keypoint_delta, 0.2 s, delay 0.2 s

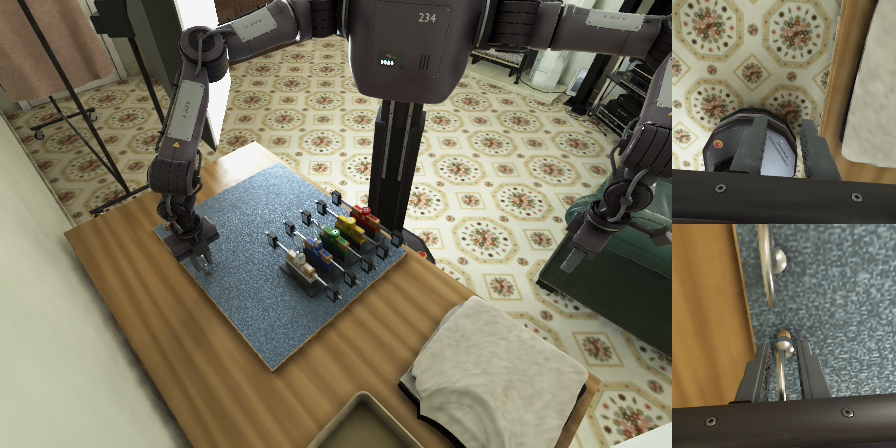R -339 730 554, 0 100 0, 72 0 70, 22. L 514 614 472, 0 100 0, -72 0 -70, 29. Base. Camera 1542, 0 73 69, 100 0 0

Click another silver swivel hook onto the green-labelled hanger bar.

R500500500515500515484500484 L500500500 B500500500
